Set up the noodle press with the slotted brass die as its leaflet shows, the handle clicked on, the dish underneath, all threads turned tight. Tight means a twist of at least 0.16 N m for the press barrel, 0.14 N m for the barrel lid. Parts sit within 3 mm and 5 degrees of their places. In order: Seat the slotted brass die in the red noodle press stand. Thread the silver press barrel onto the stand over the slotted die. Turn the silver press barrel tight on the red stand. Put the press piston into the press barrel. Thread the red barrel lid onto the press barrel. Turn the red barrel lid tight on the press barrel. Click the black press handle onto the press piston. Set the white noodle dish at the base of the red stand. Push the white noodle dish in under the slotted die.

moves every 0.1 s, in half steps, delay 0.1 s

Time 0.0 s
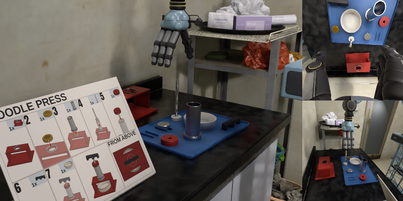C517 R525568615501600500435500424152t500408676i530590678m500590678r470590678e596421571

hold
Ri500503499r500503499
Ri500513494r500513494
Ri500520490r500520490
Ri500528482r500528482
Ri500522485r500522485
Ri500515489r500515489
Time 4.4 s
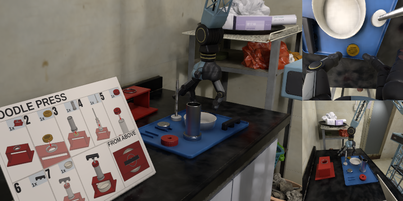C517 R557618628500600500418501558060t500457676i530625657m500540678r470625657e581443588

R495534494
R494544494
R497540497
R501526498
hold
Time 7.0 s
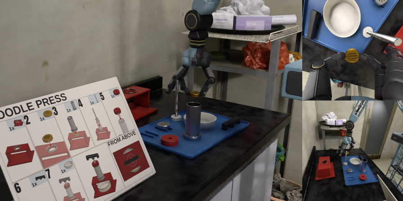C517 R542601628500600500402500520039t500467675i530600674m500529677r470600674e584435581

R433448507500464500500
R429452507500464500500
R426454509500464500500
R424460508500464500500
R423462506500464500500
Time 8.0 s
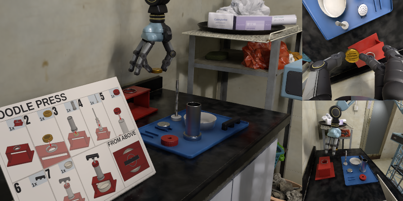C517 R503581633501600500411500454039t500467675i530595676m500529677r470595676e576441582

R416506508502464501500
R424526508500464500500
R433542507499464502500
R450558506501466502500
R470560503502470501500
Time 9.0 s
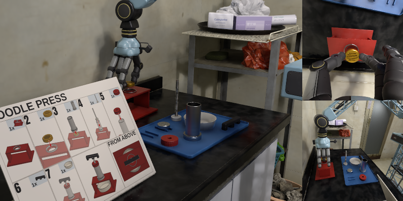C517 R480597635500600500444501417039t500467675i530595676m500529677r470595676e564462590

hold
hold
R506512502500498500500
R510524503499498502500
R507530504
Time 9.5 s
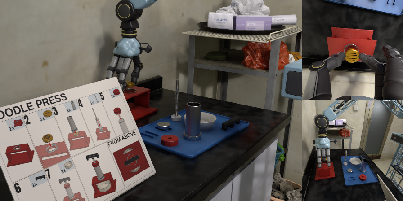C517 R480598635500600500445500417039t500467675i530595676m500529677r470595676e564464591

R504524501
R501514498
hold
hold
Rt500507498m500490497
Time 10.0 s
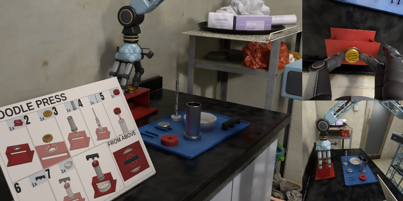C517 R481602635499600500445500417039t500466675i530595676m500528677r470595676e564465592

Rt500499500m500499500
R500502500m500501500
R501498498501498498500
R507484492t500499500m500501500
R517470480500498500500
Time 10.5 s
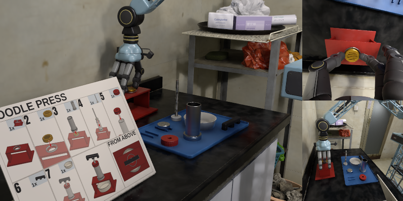C517 R481602635500600500445500416041t500465675i530595676m500530677r470595676e564464592

R539468455500496500500t500495500i500510495m500506500r500510495
R557476436500494500500t500491501i500517491m500510501r500517491
R566480422498492499500i500517490m500511501r500517490
R569484419498492499500t500494500i500516489r500516489
R571486417498492499500i500513490r500513490
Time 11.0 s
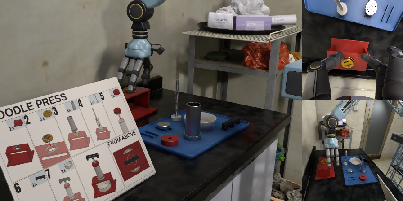C517 R492596623499600500449500414056t500459676i530609669m500538678r470609669e571450587

R571488417498492499500i500512491m500502500r500512491
R571490417498492499500t500499500
R571492417498492499500
R571492417496492499500i500501499r500501499
R571492417496492499500
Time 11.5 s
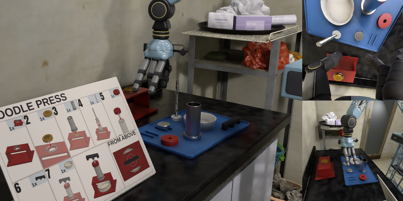C517 R511593601499600500455499411063t500456676i530624658m500542678r470624658e580434577

R571492419498492499500
R569492419498492499500i500501499r500501499
R569494419498492499500
R565496426498492499500
R552496441
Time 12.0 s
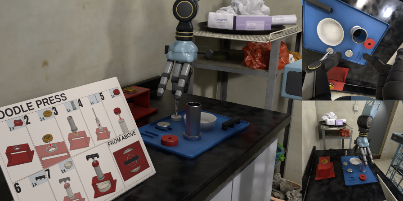C517 R531591577498600499463498407063t500456676i530625657m500542678r470625657e589420565

R536496459499496498500
R519498479
hold
R500500500498500499500
hold
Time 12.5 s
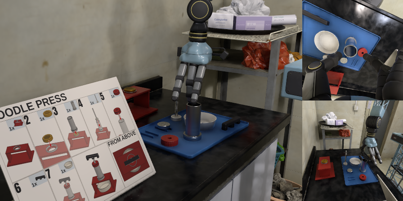C517 R538590570499600498465498406063t500456676i530625657m500542678r470625657e590418562

hold
R503526505
R505552510
R503570509
R501570504
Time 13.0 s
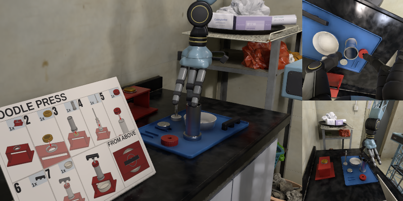C517 R538597571499600498465497406063t500456676i530625657m500542678r470625657e584424566

R500558500
R500542500
R500522500
hold
hold
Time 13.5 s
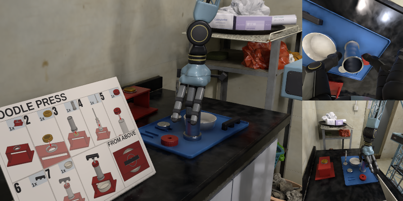C517 R538609571499600498465497406063t500456676i530625657m500542678r470625657e575430568

hold
Rt500502500m500498500
Rt500505500m500495500
Rt500509500m500491500
Rt500511500m500489500
Rt500512500m500488500
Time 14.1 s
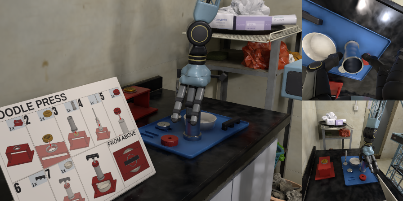C517 R538609571499600498465498406053t500461676i530625657m500536678r470625657e575430568

Rt500502499i500499501m500497499r500499501
Rt500508498i500495504m500486496r500495504
Rt500516495i500493506m500474491r500493506
R499496502t500521493i500493506m500468488r500493506
R496476507500492500500i500492506m500470489r500492506
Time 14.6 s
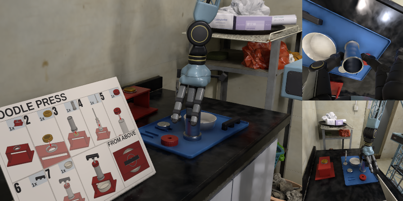C517 R538609571499600498465498406044t500464676i530620661m500532678r470620661e575430568

R486454517500484500500t500522493i500492506m500468488r500492506
R473444534500474500500i500492506r500492506e551480518
R458444548500466500500i500492505r500492505
R447452557500462500500i500492505r500492505
R446458561500462500500i500492505r500492505
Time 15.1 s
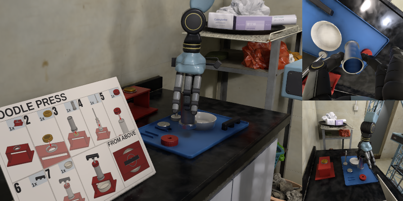C517 R531597579500600498486498401044t500465675i530608669m500532678r470608669e587427573

R448462561500462500500i500492505r500492505
R446464561500462500500
R446466561500462500500
R443468562499462502500
R445470565501464502500
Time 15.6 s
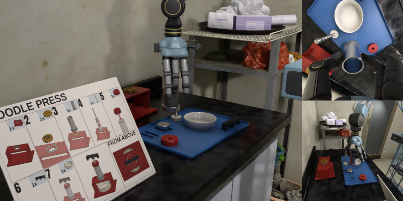C517 R517588595501600497522497402044t500465675i530600675m500532678r470600675e592433584

R445472565502464501500
R443474562502462501500
R443474562502462501500
R443474564501464502500
R443476564501464502500
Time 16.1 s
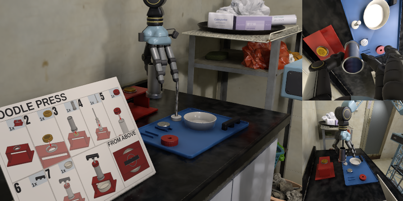C517 R503582611502600498551497414044t500465675i530599675m500532678r470599675e591441592

R445480565502462501500
R443480564502462501500
R442482566502464501500
R443488562502464501500
R455498551502470501500
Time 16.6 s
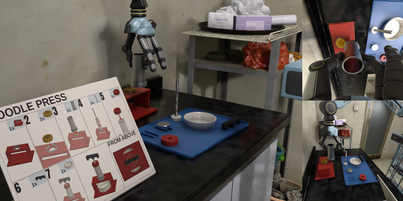C517 R488576628502600498577497436044t500465675i530599675m500532678r470599675e585455600

R466506536501478502500
R484504518501488502500
R496502505
hold
hold
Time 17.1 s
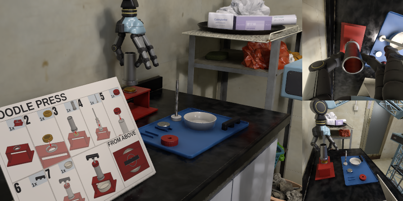C517 R481577636502600498587497451044t500465675i530599675m500532678r470599675e580464603

hold
R500510500498500499500
R498522501
R498528501498500499500
R500524500
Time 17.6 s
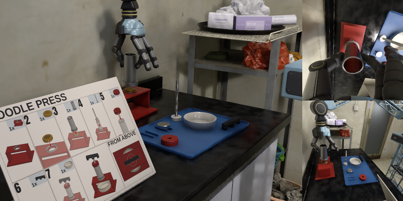C517 R480580636503600498587497451044t500465675i530599675m500532678r470599675e579466604

R501520498
R501518498499504502500
R501510498500522500500
R502502501500544500500
R500500500500566500500
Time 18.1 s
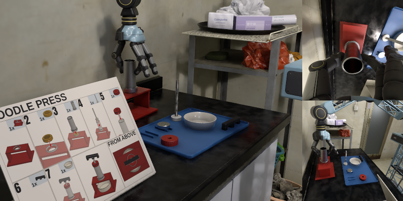C517 R480585636502600497581497442043t500465675i530599675m500532678r470599675e578467604

R501500498500582500500
R501500498500590500500
R499500498499592502500
R499500498498592501500
R498500499498592499500
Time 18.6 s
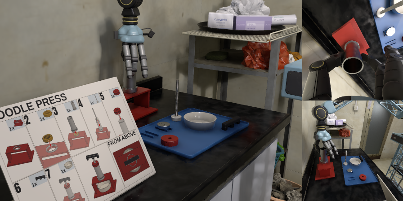C517 R480585636499600497526497403043t500465675i530599675m500532678r470599675e575462599

R498500499500592500500
R496500499500592500500
R496500499500592500500
R496500499500594500500
R496500501499596502500
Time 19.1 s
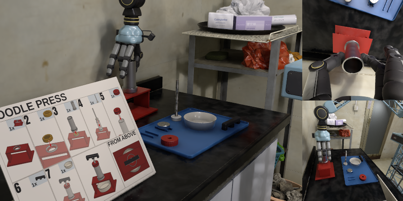C517 R480585636497600499437497422043t500465675i530599675m500532678r470599675e569456590

R496500501499596502500
R496500501499596502500
R495500503500596500500
R495500503500596500500
R495500503499596502500
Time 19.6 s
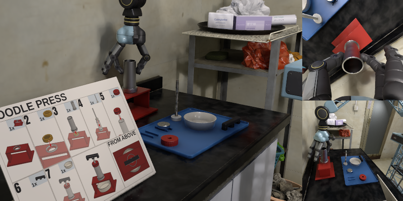C517 R480585636497600502400497500043t500465675i530599675m500531678r470599675e561453580

R495500503499596502500
R496502505499596502500
R496502505500596500500
R496500505502596501500
R499502504502596501500
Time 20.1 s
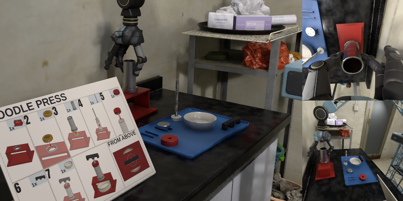C517 R480585636499600503437497578043t500464675i530599675m500531677r470599675e553453571

R499502504502596501500
R499502504500596500500
R499502504500596500500
R501502504502596501500
R501502504502596501500
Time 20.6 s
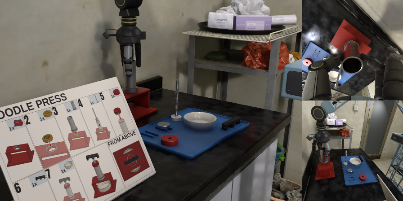C517 R480585636502600502521497598043t500464675i530599675m500530677r470599675e545456562

R501502504502596501500
R501502504500596500500
R501502502500596500500
R501502502500596500500
R501502502500596500500
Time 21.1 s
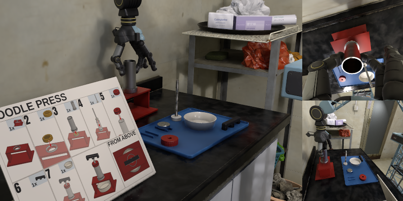C517 R480585636503600500589497545043t500464675i530599675m500531677r470599675e539460556

R501502502500596500500
R501502502500596500500
R501502502500596500500
R501502502500584500500
R501502502500564500500
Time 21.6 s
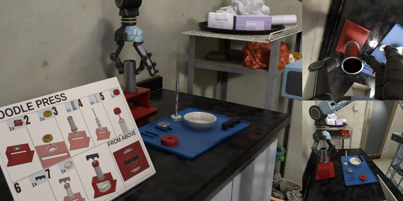C517 R480585636502600498591497460043t500464675i530599675m500531677r470599675e535464551

R501502502500538500500
R501502502500516500500
hold
hold
Rt500492500i500496502m500503500r500496502
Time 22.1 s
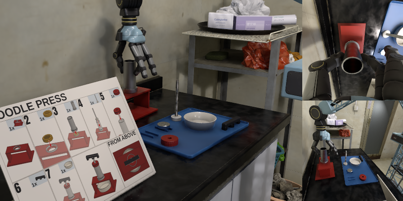C517 R480585636501600497579497439043t500465675i530599675m500531677r470599675e534465550

Rt500487500i500500499m500509500r500500499
Rt500484500i500497501r500497501
R502504501t500488500i500497501m500510500r500497501
Rt500498500i500494502r500494502
Rt500503500m500503500
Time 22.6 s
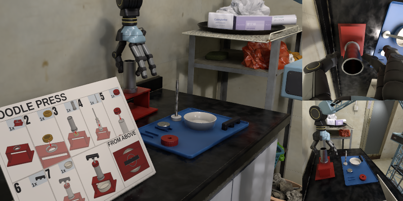C517 R480586636501600497579497439068t500451675i530595677m500542677r470595677e534465550

Rt500505501i500495502r500495502
Ri500495502m500499501r500495502
Ri500495501r500495501
hold
Rt500501499i500497500r500497500
Ri500496501r500496501
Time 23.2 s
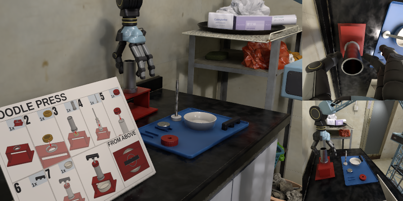C517 R480586636501600497579497439063t500456676i530585679m500542678r470585679e534465550

R500498500498498499500i500495501r500495501
R500496500498486499500i500495501r500495501
R498494501500470500500i500496500r500496500
R498494501502444501500i500496500r500496500
R500498500501422498500t500499501i500496500r500496500
R501500502501410498500i500495500r500495500
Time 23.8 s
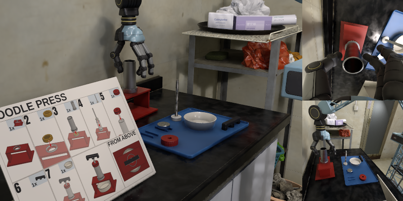C517 R480585636502600497591497459062t500457675i530579680m500542678r470579680e535464551

R501500502500408500500i500495500r500495500
R501498502500408500500i500495500r500495500
R500498500500408500500i500495500r500495500
R498498501500408500500i500495500r500495500
R500500500500408500500i500495500r500495500
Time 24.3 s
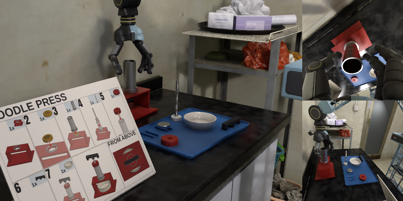C517 R480585637504600500588496548064t500455676i530571680m500542678r470571680e541459558

R500500500500408500500i500495500r500495500
R500498500500408500500i500496500r500495500
R498498501500408500500i500496499r500496499
R498500499500410500500i500496499r500496499
R500500500500410500500i500496499r500496499
